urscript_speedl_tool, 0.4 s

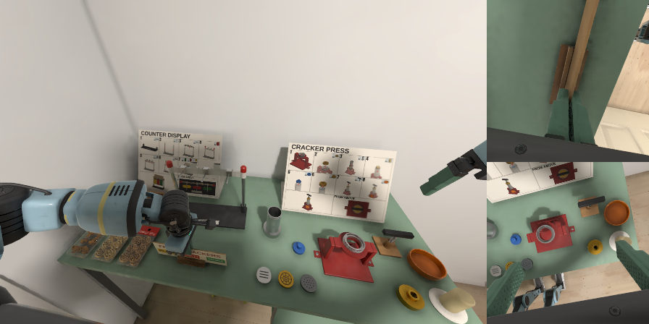R 423 242 235, 6 95 30, 99 -1 -17, 110. L -178 565 291, -1 100 0, -17 0 -99, 2. Base. Camera 637, 0 59 81, 100 0 0

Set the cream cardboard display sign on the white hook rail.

speedl(in_tool([0.000, 0.000, 0.000, 0.00, 0.00, 0.00]), a=5) # right
rq_move(0) # right
speedl(in_tool([-0.002, -0.004, -0.056, 0.00, 0.00, 0.00]), a=5) # left
rq_move(255) # left
set_base([0.000, 0.000, 0.000])
